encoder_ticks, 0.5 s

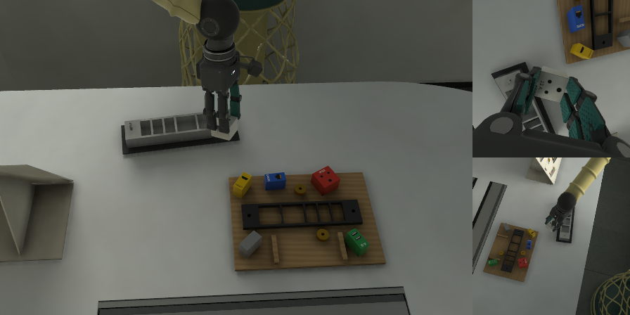R joints 136 49 41 117 100 62 7, 703 -274 129, 22 0 -98, 73 -66 17, 44. Torso joints 780. Base. Camera 1429 -488 969, -58 20 -79, 29 96 2
3593,2609,2516,3374,3188,2749,2128,44,780,0,0,2048

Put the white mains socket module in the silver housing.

3574,2663,2520,3413,3259,2838,1713,34,780,0,0,2048
